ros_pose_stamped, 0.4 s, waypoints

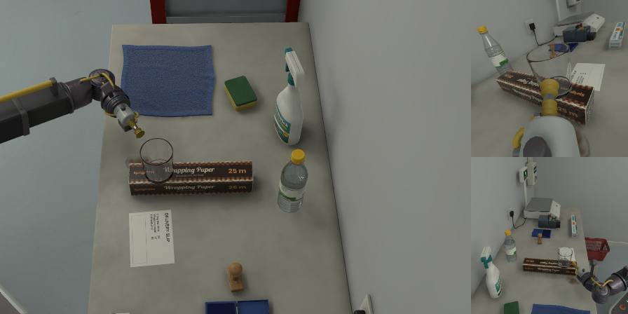R 390 640 133, 98 -20 0, -20 -98 0, 40. Camera 1195 53 1457, -37 43 -82, 74 67 3
pose: {position: {x: 0.3897, y: 0.6395, z: 0.1328}, orientation: {x: 0.705, y: -0.072, z: 0.702, w: 0.074}}
gripper: {position: 0.0400}

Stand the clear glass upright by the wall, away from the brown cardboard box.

pose: {position: {x: 0.4277, y: 0.6312, z: 0.1324}, orientation: {x: 0.705, y: -0.072, z: 0.701, w: 0.074}}
gripper: {position: 0.0000}
